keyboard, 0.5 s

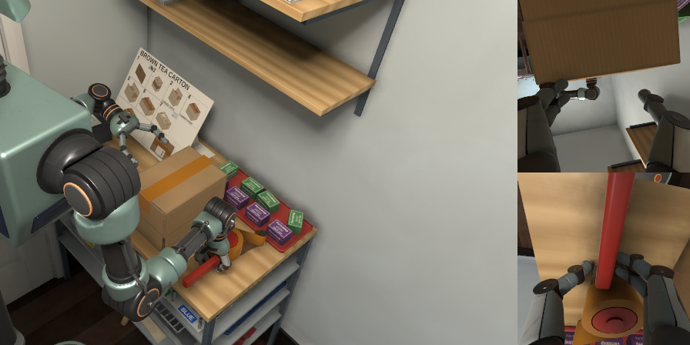R 45 1145 842, -1 100 4, -85 -3 53, 33, tips 0 -26 145, 12 25 147, -12 25 147. L -181 961 1102, 76 32 -56, 63 -20 75, 101, tips 0 60 146, 12 -58 146, -12 -58 147. Base. Camera 1178, 11 67 74, 99 -16 0

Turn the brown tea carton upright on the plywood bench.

R> d2 r10 i1 j1 z3 thumb 0 -4 0 index 0 4 0 middle 0 4 0 L> x1
